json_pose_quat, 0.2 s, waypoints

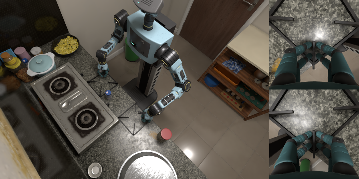R 348 -164 873, 15 15 -98, 69 -73 0, 8, tips 19 -12 131, 19 13 131, -19 14 131, -19 -15 131. L 348 365 871, 15 -14 -98, -69 -73 0, 9, tips 19 12 132, 19 -13 131, -19 -13 131, -19 13 131. Base. Camera 699 511 2038, -35 -29 -89, -74 67 7
{"right": {"position": [0.348, -0.164, 0.873], "rotation": [0.040, -0.924, -0.368, -0.099], "gripper": 0.008, "thumb": [0.019, -0.012, 0.131], "index": [0.019, 0.013, 0.131], "middle": [-0.019, 0.014, 0.131], "ring": [-0.019, -0.015, 0.131]}, "left": {"position": [0.348, 0.365, 0.871], "rotation": [0.038, 0.924, -0.368, 0.098], "gripper": 0.009, "thumb": [0.019, 0.012, 0.132], "index": [0.019, -0.013, 0.131], "middle": [-0.019, -0.013, 0.131], "ring": [-0.019, 0.013, 0.131]}, "base": [0.000, 0.000, 0.000]}

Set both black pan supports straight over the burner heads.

{"right": {"position": [0.348, -0.165, 0.871], "gripper": 0.001, "thumb": [0.019, -0.008, 0.131], "index": [0.019, 0.008, 0.131], "middle": [-0.019, 0.016, 0.131], "ring": [-0.019, -0.017, 0.131]}, "left": {"position": [0.347, 0.366, 0.870], "rotation": [0.039, 0.924, -0.368, 0.099], "gripper": 0.000, "thumb": [0.019, 0.006, 0.132], "index": [0.019, -0.008, 0.131], "middle": [-0.019, -0.007, 0.131], "ring": [-0.019, 0.007, 0.131]}}
